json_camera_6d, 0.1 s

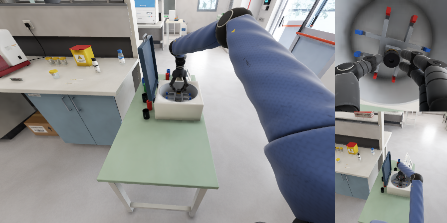R 90 -179 1078, 0 76 65, 99 -8 9, 37, tips 0 -31 177, 15 29 178, -15 29 178. Base. Head -11 40. Camera 738, 0 -76 -65
{"arm": {"position": [0.090, -0.179, 1.078], "rotation": [-0.123, -0.646, 0.753, 0.992, -0.082, 0.092], "gripper": 0.037, "thumb": [0.000, -0.031, 0.177], "index": [0.015, 0.029, 0.178], "middle": [-0.015, 0.029, 0.178]}, "base": [0.000, 0.000, 0.000], "head": [-0.192, 0.698]}

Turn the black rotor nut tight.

{"arm": {"position": [0.090, -0.178, 1.078], "rotation": [-0.310, -0.619, 0.722, 0.951, -0.202, 0.235], "gripper": 0.028, "thumb": [0.000, -0.025, 0.177], "index": [0.015, 0.024, 0.178], "middle": [-0.015, 0.024, 0.178]}, "base": [0.000, 0.000, 0.000], "head": [-0.190, 0.698]}
